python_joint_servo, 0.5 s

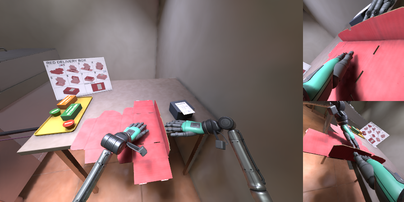R joints 7 23 14 116 66 -87 -45, 442 -236 830, 9 20 -98, 58 79 21, 29, tips 56 104 74, 24 141 100, 4 154 101, -17 145 98, -40 123 85. L joints 19 8 -32 111 8 -69 6, 493 -10 791, 15 -7 -99, -86 49 -17, 30, tips 56 -104 74, 27 -143 97, 4 -154 101, -18 -144 98, -40 -123 85. Torso joints 218. Base. Head -10 26. Camera 157 -17 1286, 81 -16 -56, -18 -98 3
right.servo_j([0.128, 0.405, 0.244, 2.023, 1.157, -1.519, -0.792])
right.gripper.move(0.029)
right.move_thumb(0.056, 0.104, 0.074)
right.move_index(0.024, 0.141, 0.100)
right.move_middle(0.004, 0.154, 0.101)
right.move_ring(-0.017, 0.145, 0.098)
right.move_little(-0.040, 0.123, 0.085)
left.servo_j([0.329, 0.141, -0.556, 1.943, 0.132, -1.197, 0.113])
left.gripper.move(0.030)
left.move_thumb(0.056, -0.104, 0.074)
left.move_index(0.027, -0.143, 0.097)
left.move_middle(0.004, -0.154, 0.101)
left.move_ring(-0.018, -0.144, 0.098)
left.move_little(-0.040, -0.123, 0.085)
torso.move(0.218)
base.move(0.000, 0.000, 0.000)
head.move(-0.178, 0.448)

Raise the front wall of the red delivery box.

right.servo_j([0.199, 0.359, 0.147, 1.948, 1.134, -1.483, -0.751])
right.gripper.move(0.032)
right.move_thumb(0.056, 0.103, 0.074)
right.move_index(0.029, 0.149, 0.087)
right.move_middle(0.004, 0.154, 0.102)
left.servo_j([0.361, 0.126, -0.559, 1.888, 0.155, -1.263, 0.105])
left.gripper.move(0.014)
left.move_thumb(0.056, -0.104, 0.073)
left.move_index(0.027, -0.141, 0.100)
left.move_middle(0.005, -0.130, 0.122)
left.move_ring(-0.017, -0.143, 0.100)
head.move(-0.175, 0.450)
